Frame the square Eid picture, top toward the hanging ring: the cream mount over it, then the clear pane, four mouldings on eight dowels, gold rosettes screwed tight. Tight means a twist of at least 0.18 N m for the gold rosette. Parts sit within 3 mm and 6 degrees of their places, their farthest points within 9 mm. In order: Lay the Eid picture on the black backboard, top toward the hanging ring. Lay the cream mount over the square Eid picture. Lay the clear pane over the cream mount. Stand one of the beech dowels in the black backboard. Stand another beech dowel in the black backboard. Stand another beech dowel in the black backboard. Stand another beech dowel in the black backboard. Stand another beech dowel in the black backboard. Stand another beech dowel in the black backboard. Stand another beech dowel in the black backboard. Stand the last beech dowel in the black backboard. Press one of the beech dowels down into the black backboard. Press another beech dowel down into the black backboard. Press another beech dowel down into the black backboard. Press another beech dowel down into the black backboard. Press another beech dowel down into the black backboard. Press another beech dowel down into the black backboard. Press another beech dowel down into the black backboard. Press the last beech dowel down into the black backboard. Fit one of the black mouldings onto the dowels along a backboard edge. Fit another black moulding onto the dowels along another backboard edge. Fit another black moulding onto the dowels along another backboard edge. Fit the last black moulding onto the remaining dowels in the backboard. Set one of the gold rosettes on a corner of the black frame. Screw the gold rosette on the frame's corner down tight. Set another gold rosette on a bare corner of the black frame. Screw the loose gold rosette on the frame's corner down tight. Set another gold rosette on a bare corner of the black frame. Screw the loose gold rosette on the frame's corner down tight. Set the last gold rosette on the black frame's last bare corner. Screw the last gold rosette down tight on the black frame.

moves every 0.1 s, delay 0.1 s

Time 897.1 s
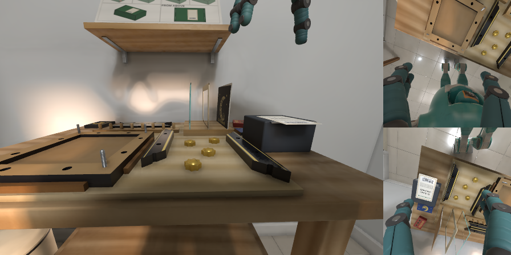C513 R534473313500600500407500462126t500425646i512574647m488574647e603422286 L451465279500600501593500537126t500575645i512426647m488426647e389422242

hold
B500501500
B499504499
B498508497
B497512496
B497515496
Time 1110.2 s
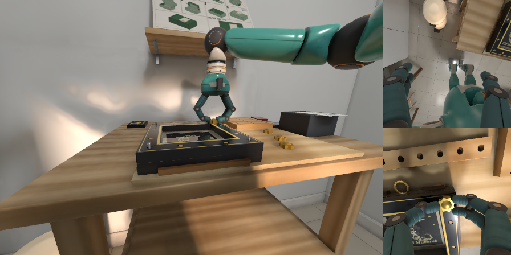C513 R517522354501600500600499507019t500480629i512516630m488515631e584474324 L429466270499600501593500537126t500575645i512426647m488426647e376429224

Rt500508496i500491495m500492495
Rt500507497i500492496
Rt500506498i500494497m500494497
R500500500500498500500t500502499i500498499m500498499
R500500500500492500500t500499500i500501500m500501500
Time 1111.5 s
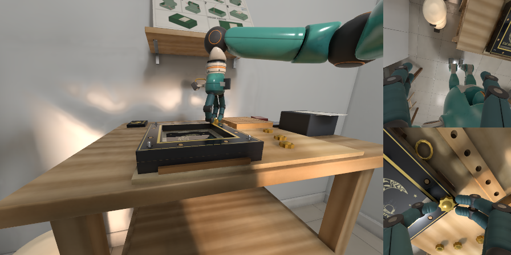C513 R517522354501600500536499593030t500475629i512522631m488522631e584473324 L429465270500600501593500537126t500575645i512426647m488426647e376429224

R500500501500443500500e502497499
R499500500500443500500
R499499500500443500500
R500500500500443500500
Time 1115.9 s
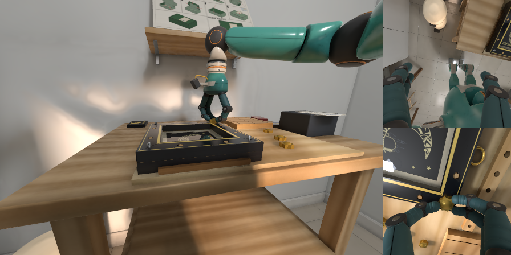C513 R517522355500600501457500590019t500479630i512516631m488515631e584473324 L429465270499600501593500537126t500575645i512426647m488426647e376429224

R500501499500549500500
R500501500500531500500
R500501500
R500501500500502500500
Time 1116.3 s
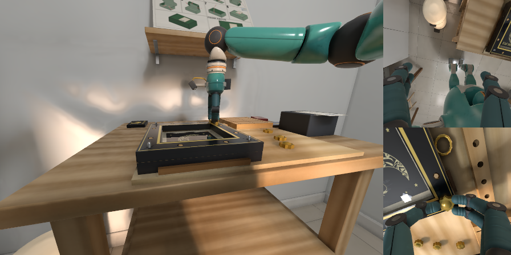C513 R517522354501600500512499599019t500479630i512516631m488515631e584474324 L429465270499600501593500537126t500575645i512426647m488426647e376429224

hold
R500501500500502500500
R500501500500510500500
R500501500500519500500
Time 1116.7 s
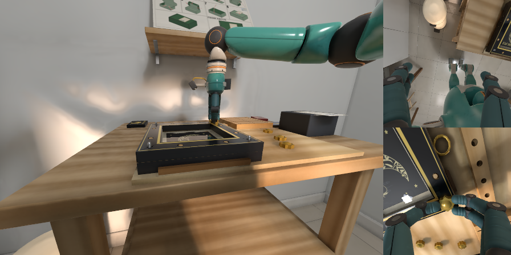C513 R517522354501600501516499599019t500479630i512516631m488515631e584474324 L429465270499600501593500537126t500575645i512426647m488426647e376429224

R500501500500524500500
R500501500500523500500m500481487
R500501499500515500500
hold
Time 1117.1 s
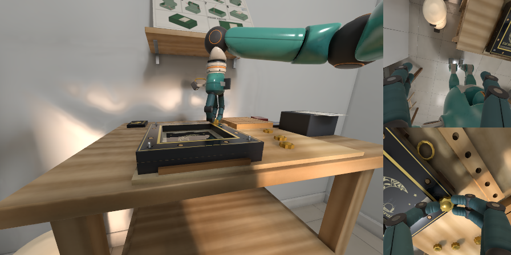C513 R517522355500600501545499589019t500479630i512514631m488516632e584474324 L429465270499600501593500537126t500575645i512426647m488426647e376429224

hold
R501501499499513500500e500498500
R501501499499523500500
R501501498500517499500t500519488i500486492
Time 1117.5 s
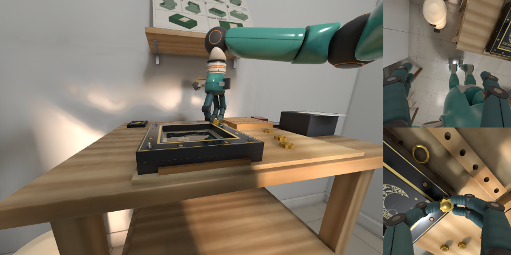C513 R517522355500600500557500582018t500480630i512513631m488516632e584474324 L429465270499600501593500537126t500575645i512426647m488426647e376429224

R501501498
hold
hold
R501501498500509500500
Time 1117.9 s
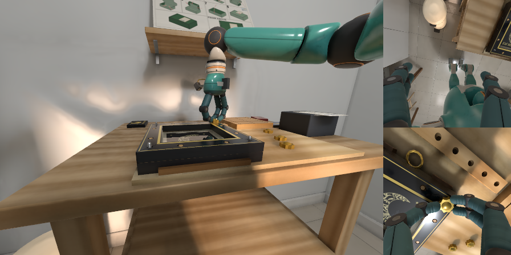C513 R517522355501600500565499576018t500480629i512513631m488517632e584474324 L429466270500600501593500537126t500575645i512426647m488426647e376429224

R501501498500515500500
R501501498500511500500
hold
hold
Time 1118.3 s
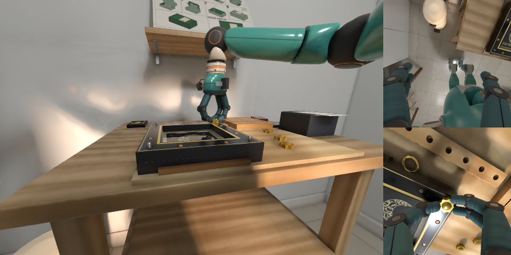C513 R517522355501600501574499567018t500480629i512513631m488517632e584474324 L429466270500600501593500537126t500575645i512426647m488426647e376429224

R501500498t500515492i500490494m500484490
R501499498t500505498i500496498m500494497
R501498498t500499500i500501500m500501500
R501496498t500497500i500502500m500502500
R502489498500499500500t500496500i500504500m500503500
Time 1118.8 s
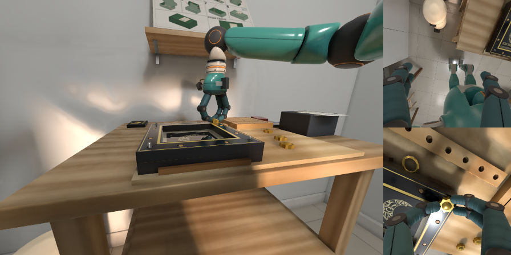C513 R517521355501600500575499566018t500480629i512514631m488517632e584474324 L429466270500600501593500537126t500575645i512426647m488426647e376429224

R503484499500495500500t500495500i500504499m500505500
R510487501500483500500t500493500i500511499m500508499
R518494502500470500500t500496500i500509499
R525498502500460500500e521492490
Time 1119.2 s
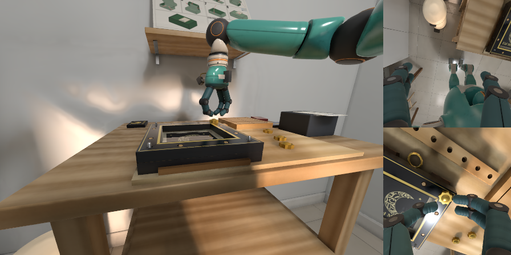C513 R519516354501600500567499575029t500475629i512519631m488522632e585472324 L429466270500600501593500537126t500575645i512426647m488426647e376429224

R529500502500455500500
R530500502499453500500i500501500
R530500502499452500500
R529500503500452500500
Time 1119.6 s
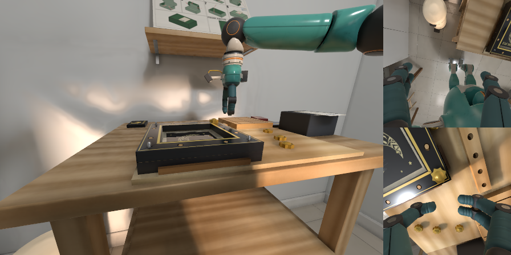C513 R531516355501600500508500600037t500472629i512526630m488526631e595469319 L429465270500600501593500537126t500575645i512426647m488426647e376429224

R529500502500452500500
R530500502500452500500
R530500502500452500500e519490483
R530500502500451500500e517488484
